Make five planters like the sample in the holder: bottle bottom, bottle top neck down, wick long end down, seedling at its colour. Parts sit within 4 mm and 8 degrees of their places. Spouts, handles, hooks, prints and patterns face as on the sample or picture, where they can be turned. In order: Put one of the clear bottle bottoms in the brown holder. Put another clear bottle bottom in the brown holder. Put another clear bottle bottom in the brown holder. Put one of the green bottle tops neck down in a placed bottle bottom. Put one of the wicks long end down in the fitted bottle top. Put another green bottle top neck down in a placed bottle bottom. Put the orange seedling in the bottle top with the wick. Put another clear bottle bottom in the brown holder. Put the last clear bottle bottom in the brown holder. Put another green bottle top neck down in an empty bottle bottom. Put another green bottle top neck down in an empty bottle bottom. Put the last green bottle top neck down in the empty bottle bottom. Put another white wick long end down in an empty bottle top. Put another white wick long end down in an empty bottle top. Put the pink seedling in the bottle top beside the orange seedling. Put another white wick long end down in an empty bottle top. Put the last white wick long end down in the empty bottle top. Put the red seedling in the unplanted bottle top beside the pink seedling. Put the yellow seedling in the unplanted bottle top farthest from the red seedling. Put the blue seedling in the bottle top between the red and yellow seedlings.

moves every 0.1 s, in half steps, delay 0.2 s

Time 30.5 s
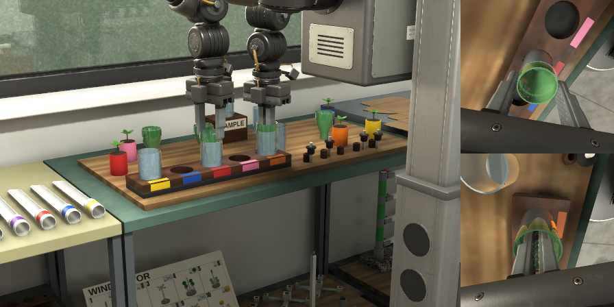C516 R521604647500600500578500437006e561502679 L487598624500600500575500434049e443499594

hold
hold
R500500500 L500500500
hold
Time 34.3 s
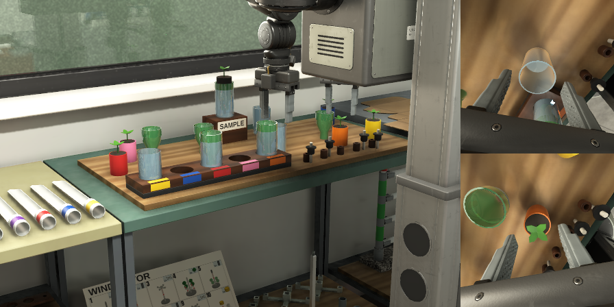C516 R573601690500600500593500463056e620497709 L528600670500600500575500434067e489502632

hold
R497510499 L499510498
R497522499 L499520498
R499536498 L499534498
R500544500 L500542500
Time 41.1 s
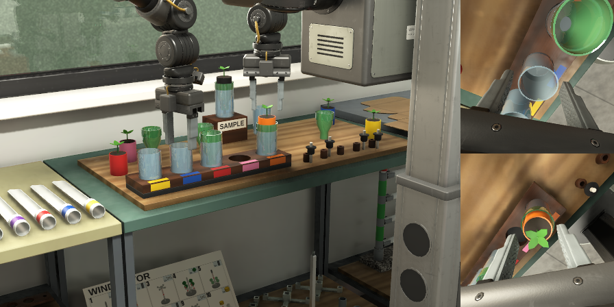C516 R520585647499600500599501489052e564487679 L470599614500600500575500434062e434498576

R530506592497504499515 L461490593500500500504e523486549
R530522602499504498500 L457504599
R525528605500504500500 L458510600500500500500
R518530603500504500500 L456516597
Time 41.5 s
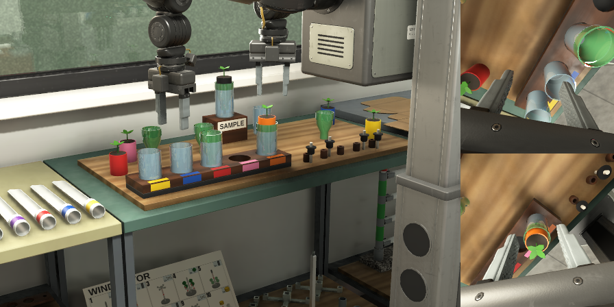C516 R525580659499600500599501488052e573483686 L464591627500600500575500434062e437492582

R511532604500504500500 L455520595
R504534607502504499500 L457522594
R497532606503504501500 L461522588e550524572
R489532607501504502500 L467520577
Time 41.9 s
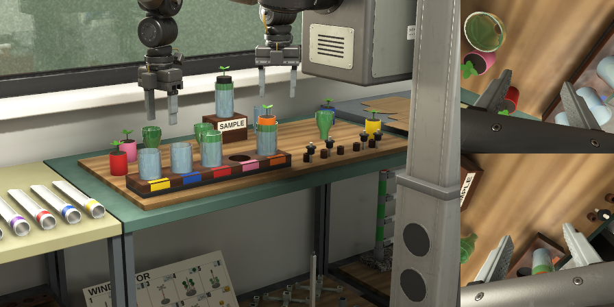C516 R529587680500600499599500486067e582488694 L455594647500600500575500434066e444496595

R483530605501504502500 L473518559
R477530599502504499500 L481516538
R470528593502504499500 L488514523
R470524578
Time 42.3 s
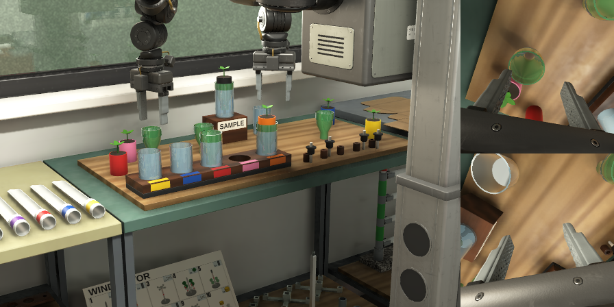C516 R528593702499600499599500483067e582494695 L448598663500600500575500434066e454501608

R475520563e451560466
R483514542503502501500
R489508524
R494502511
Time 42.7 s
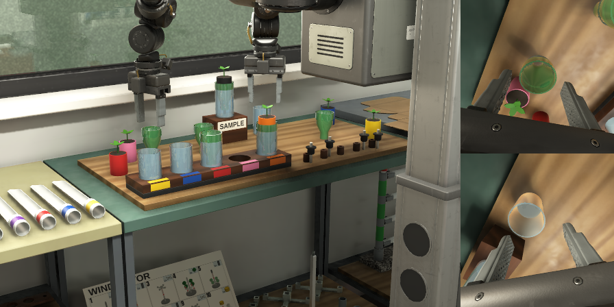C516 R522598719500600499598500481067e573505689 L447600666500600500575500434066e456503611

hold
hold
R499510498 L500510500
R499520498 L500520500
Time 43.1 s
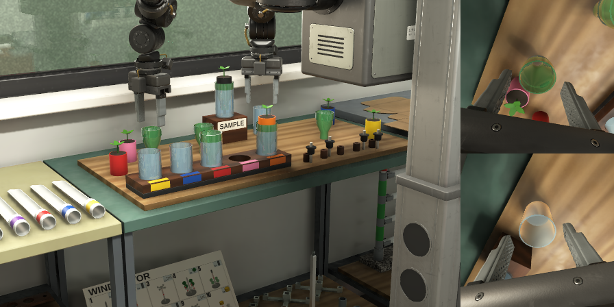C516 R521600723500600500598500480067e569509686 L447600666500600500575500434066e456503611

R499534498 L499528498
R500542500 L499526498
R500540500 L500518500
R500530500 L502510499
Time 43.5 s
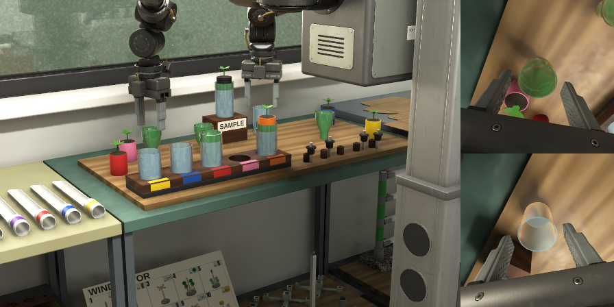C516 R521603722500600500598500480067e568512685 L447603666500600500575500434066e457505611

R500518500 L502504499
hold
R500502500
hold
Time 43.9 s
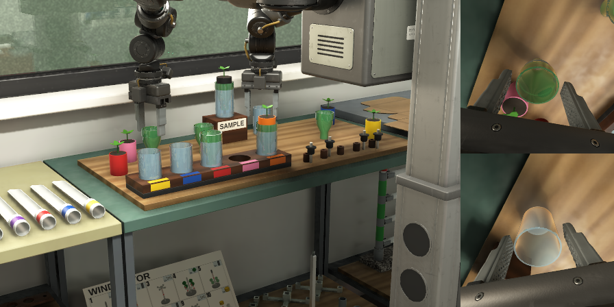C516 R521610722500600500598500480067e567518683 L447606666500600500575500434066e457507611

R500500500500500500481 L500500500500500500481
hold
hold
hold
hold
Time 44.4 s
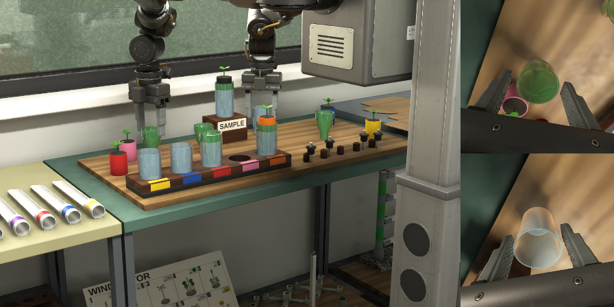C516 R521610722500600500598500480054e567518683 L447606666500600500575500434066e457508611

hold
R500500500500500500497
hold
R500500500500500500496
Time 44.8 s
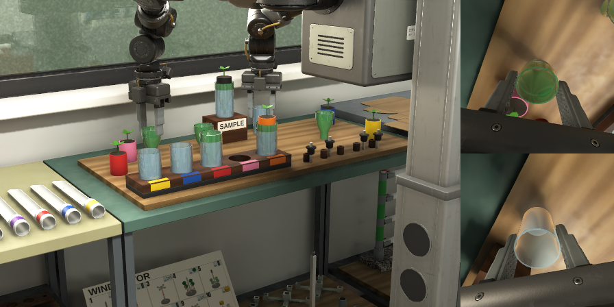C516 R521610722500600500598500480049e567518683 L447606666500600500575500434051e457508611

R500500500500500500509
R500500500500500500490
hold
hold
hold
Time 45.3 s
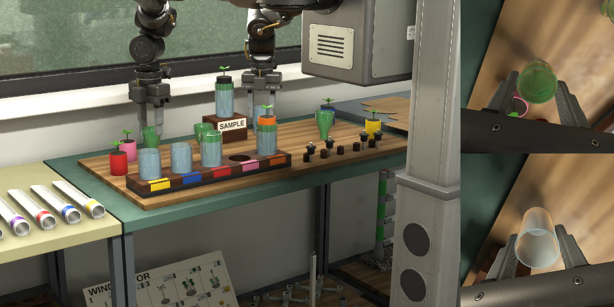C516 R521610722500600500598500480047e566518683 L447606666500600500575500434049e457508611

hold
R500500500500500500503
hold
R500498500 L500498500
R500486500 L500488500
R500468500 L500472500
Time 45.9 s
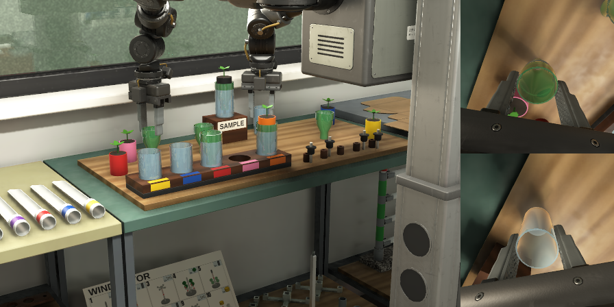C516 R521610722500600500598500480048e566518683 L447606666500600500575500434049e457508611

R501438497500500500497 L501446497
R501412493500500500508 L502426488
R499392481 L504420464
R495392463 L506428432
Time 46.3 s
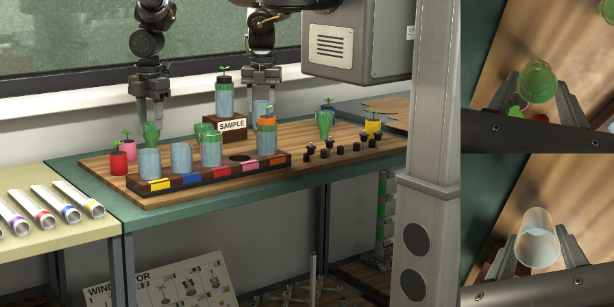C516 R520604722500600500598500480049e568513685 L447601666500600500575500434049e456504610

R490402439 L509444407
R485416419 L510460396e446454408
R481432404 L512472389e448468403
R481448397e499446487 L512476389e454476402
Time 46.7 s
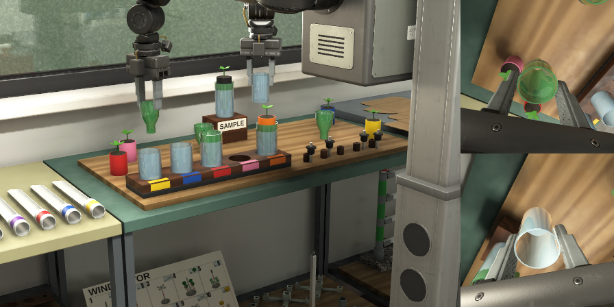C516 R519583716499600501598501480048e573495689 L448586654499600501575501434049e446492598

R479462389e491450480 L513480386e460484400
R479472383e484464477 L511484382e466488399
R478480381e478478473 L512488384e471494401
R476486382e470476465 L512490391e477496404
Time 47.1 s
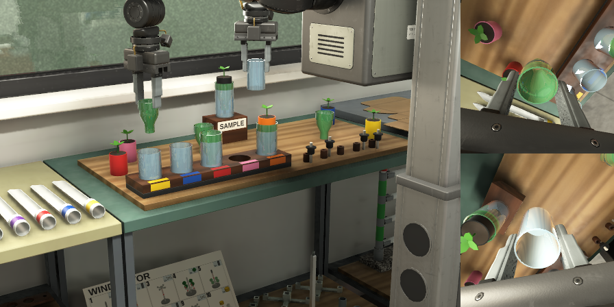C516 R515571695500600501598501480049e574484687 L450581632499600501575501434049e437486577

R479492383e465478458 L510498405
R479490383e462484457 L508504423
R480492385e462492455 L507510449
R478492386 L503512471
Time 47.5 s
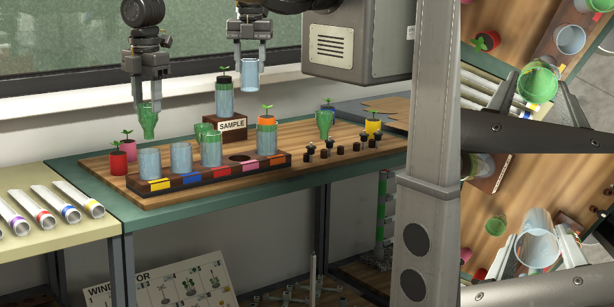C516 R510568671500600501598501480049e568479680 L452579610499600501575501434049e432486558

R481498397 L502510488
R483508409
R486538432
R491574452 L500500500
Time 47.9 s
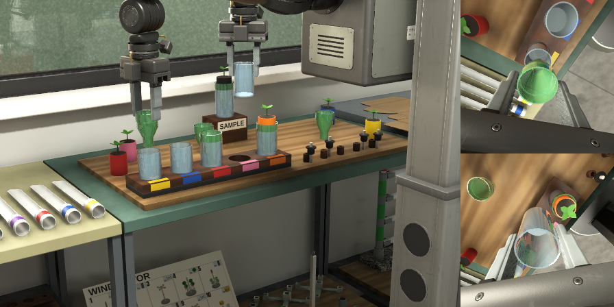C516 R506567648500600501598500480049e560478671 L453581602500600500575501434049e430488552

R494600470
R497608482
R499600492 L501500502
R500582496
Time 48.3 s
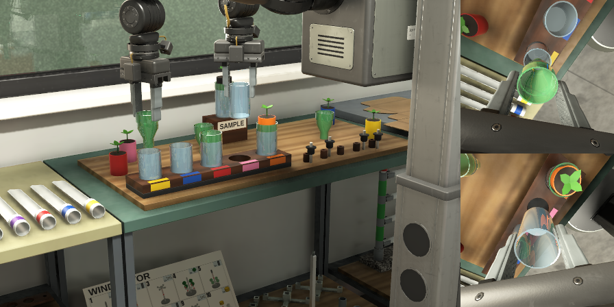C516 R504580637500600500598500480049e553487665 L453581602500600500575500434049e430488552

R502558499
R502536499
R500516500
hold
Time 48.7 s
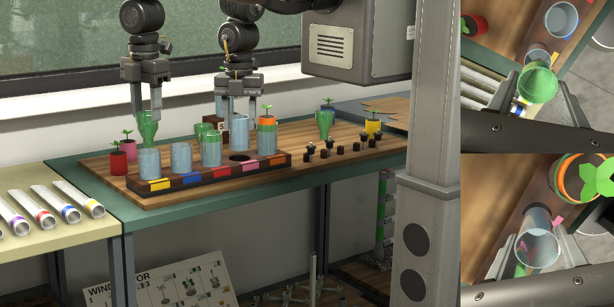C516 R504597636500600500598500480049e551500664 L453581602500600500575500434049e430488552

hold
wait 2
R501508502 L502512499
R501516502 L502526499
R501526502 L500542500
